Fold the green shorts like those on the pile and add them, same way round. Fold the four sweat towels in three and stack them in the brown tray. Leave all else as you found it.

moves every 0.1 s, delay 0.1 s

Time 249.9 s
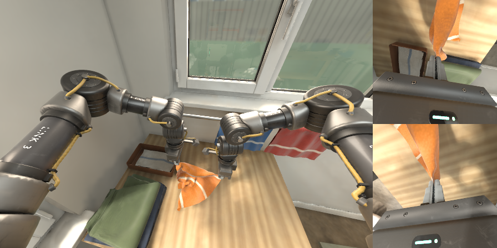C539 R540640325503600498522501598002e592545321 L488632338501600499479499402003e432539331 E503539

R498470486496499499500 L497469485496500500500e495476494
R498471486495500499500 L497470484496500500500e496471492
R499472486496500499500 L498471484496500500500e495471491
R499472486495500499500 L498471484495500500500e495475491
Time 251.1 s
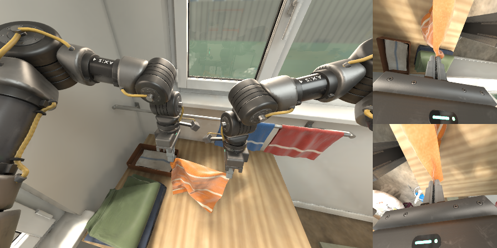C539 R537609308505598481521517596002e591519313 L485599320500598482479483404003e424515323 E503539

R498477485495500500500 L498478486495500501500e498478487
R498480486495500500500 L498480486496500501500
R499488491 L499487492
R499496496 L499495497499500500500
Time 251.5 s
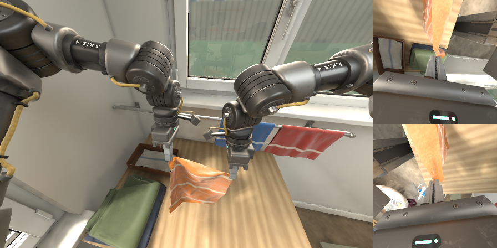C539 R536599303505597475521523595002e592514311 L484590314499597476479477405003e423507318 E503539

hold
R500500501
hold
hold
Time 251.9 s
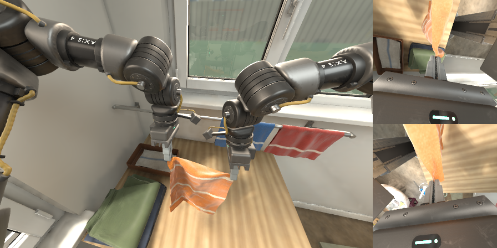C539 R536598302505596474521524595002e592514310 L484589313499597475479476405003e423507317 E503539

hold
hold
hold
hold
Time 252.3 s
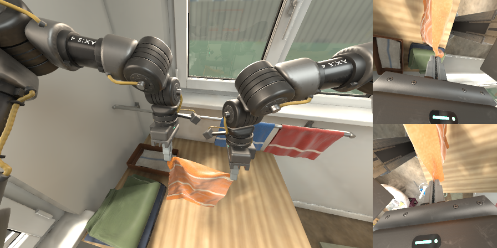C539 R536598302505596474521524595002e592514310 L484589313499597475479476405003e423507318 E503539

hold
hold
hold
hold
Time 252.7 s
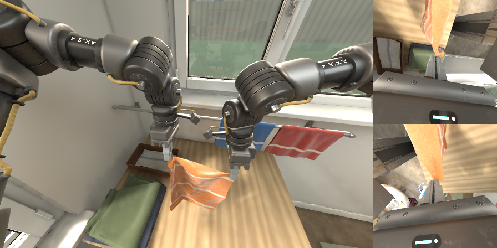C539 R536598302505596474521524595002e592514310 L484589313499597475479476405003e423507318 E503539

hold
hold
hold
hold
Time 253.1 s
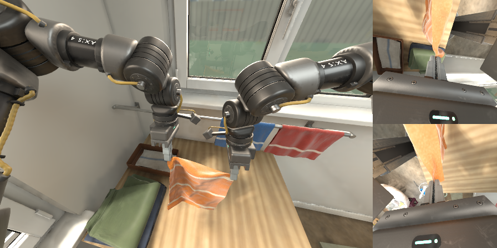C539 R536598302505596474521524595002e592513310 L484589313499597475479476405003e423507318 E503539

hold
hold
hold
hold
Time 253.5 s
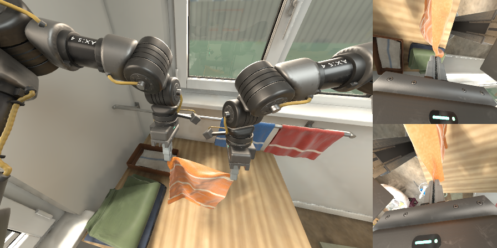C539 R536598302505596474521524595002e592514310 L484589313499597475479476405003e423507318 E503539

hold
hold
hold
hold
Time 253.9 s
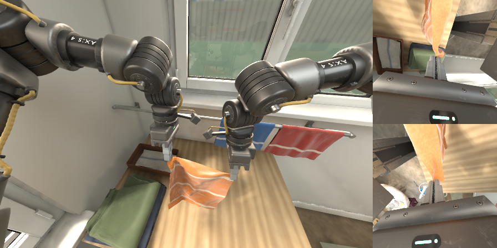C539 R536598302505596474521524595002e592514310 L484589313499597475479476405003e423507318 E503539

hold
R502507503503500501500 L499507504502500500500
R505515507505501501500 L499515508504500500500
R506520510506501501500 L500520511506500500500
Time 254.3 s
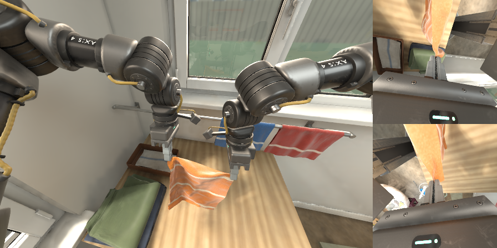C539 R536599302505597475521523595002e593514310 L484590314499597476479477405003e423507318 E503539

R506519512507500501500 L502520513507501499500
R504519514508500501500 L503519515507501499500
R504519514508500500500e500507504 L502519515507500499500
R504519516508500499500 L503519516508500499500
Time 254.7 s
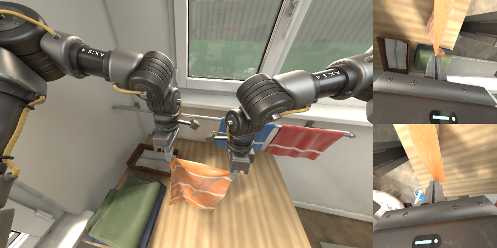C539 R539607306503599484521515597002e595518311 L484598318500599484478485404003e424511320 E503539

R504518517508500499500 L503519518508500499500
R504519519508500500500e496505503 L504519520509500499500
R504519520508500500500e494499501 L505520521509500500500
R504519521509500499500 L505519521509500499500
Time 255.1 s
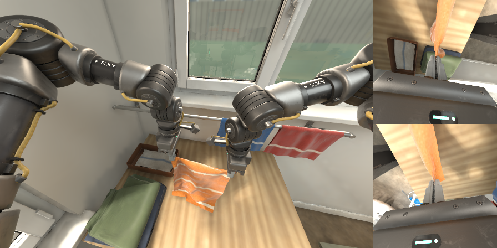C539 R540614313504600494521505598002e594522313 L485605325501600495479495402003e427515323 E503539

R504518519509500499500 L504520521509500499500
R505519519509500499500 L504520522509500499500
R505520520509500499500 L504521522509500499500
R505521520510500499500 L505521522509500499500e509511505
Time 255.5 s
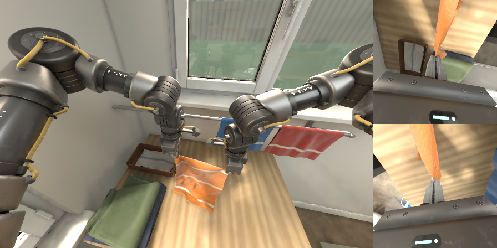C539 R542621321505600506521493597002e592524315 L487613334502600506478507403003e430519325 E503539

R504520520510500500500 L505522521509500498500
R504520520510500499500 L505523521509500498500
R504520519509500499500 L504522521509500498500
R504520520509499499500 L504522522510500498500
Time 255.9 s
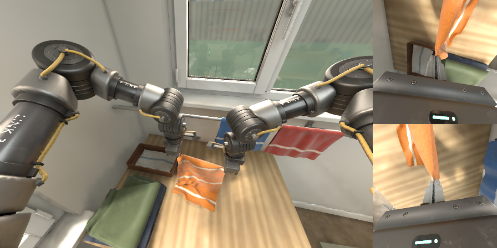C539 R544630329506598518521481596002e591530318 L489622342504598518479518404003e432525327 E503539

R504521520510499499500 L504523522510500498500
R504520520510500499500 L505524522510500498500
R504520518510500499500 L505523521509500498500
R504520518509500499500 L504523521509500498500
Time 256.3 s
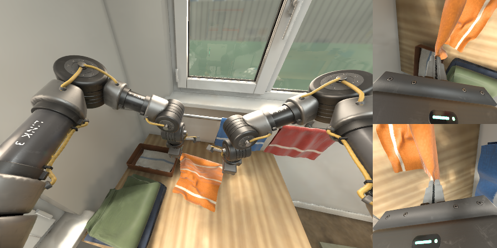C539 R545638337508595530520469593002e590538320 L491631351506595530479531407002e435533330 E503539

R504520518508500499500 L504523521508500498500
R504521518507500499500 L504523521507500498500e504521504
R504521518507500499500 L505523520507500498500e506520503
R504521517507500499500 L505523519507500498500e507521503
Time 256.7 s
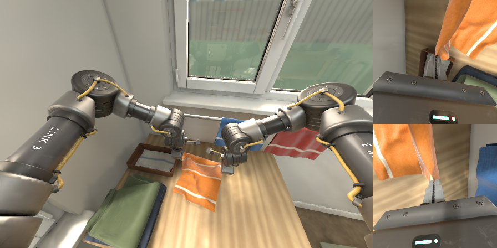C539 R547646344509591540520459589002e589546322 L493640359509591540480541411002e437542332 E503539

R503520516507500499500 L505524519506500498500e505524503
R503520515506500499500 L503522519506500499500e504522502
R503520516506500499500 L503523519506500499500e504523501
R503519516505500499500 L504523518506500499500
